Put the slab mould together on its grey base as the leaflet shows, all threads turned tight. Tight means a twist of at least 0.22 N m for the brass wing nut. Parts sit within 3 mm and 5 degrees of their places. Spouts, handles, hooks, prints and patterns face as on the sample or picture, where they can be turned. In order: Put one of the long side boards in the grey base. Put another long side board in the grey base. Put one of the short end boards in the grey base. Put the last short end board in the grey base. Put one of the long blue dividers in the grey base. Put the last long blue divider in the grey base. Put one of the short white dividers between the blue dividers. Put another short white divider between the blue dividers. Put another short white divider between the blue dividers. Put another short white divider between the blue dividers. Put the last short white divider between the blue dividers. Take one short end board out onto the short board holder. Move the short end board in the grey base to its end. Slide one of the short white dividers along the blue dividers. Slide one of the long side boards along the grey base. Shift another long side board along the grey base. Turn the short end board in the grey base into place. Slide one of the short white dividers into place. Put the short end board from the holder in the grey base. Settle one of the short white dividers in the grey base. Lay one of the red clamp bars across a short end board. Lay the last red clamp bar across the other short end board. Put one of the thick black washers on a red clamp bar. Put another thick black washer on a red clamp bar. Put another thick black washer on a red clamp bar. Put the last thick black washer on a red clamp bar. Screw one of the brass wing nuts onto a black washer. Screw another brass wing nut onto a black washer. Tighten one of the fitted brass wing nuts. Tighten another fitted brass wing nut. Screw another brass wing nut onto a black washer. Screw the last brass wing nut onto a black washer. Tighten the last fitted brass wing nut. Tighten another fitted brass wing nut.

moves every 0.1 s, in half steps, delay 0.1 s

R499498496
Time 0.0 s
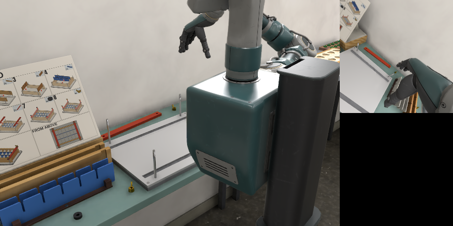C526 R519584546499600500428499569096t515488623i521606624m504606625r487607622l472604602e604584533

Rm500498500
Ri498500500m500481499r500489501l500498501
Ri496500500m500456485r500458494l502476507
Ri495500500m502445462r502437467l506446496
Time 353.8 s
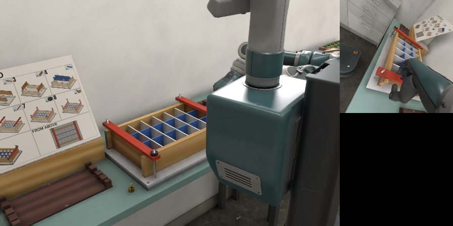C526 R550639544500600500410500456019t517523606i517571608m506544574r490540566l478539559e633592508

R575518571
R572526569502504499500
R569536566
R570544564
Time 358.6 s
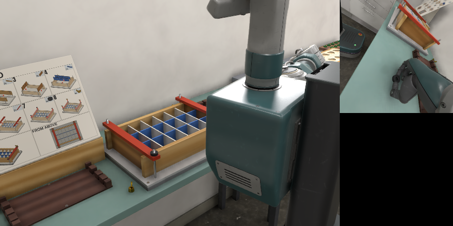C526 R592673586499600501409499460009t517530606i518564607m506544569r490540561l479539555e612591525

hold
Rm500500497r500501499l500501498
hold
hold
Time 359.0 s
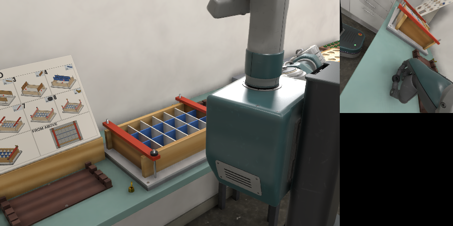C526 R592673586499600501409499460009t518530606i518564607m506544565r490540559l479541553e612592525

R500498494r500501499
R500494492
R491486486
R485476478t499502499m500501500r499501499
R473466462
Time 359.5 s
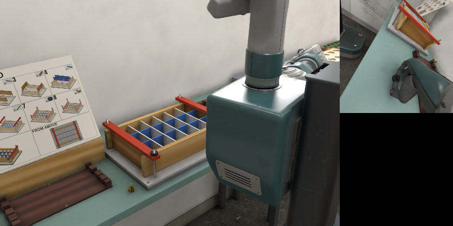C526 R591672585499600501409499459009t518530606i518564607m506544564r490541558l479541552e614590524

R462460447
R452454435
R446450429
R442444428500502500500
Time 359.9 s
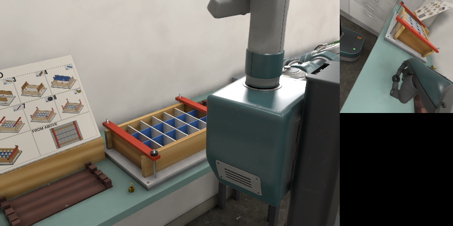C526 R584664575499600501409500460009t517530606i518564607m506545564r490542557l478541552e626587515

R442442430
R445440431
R447440431
R446442429
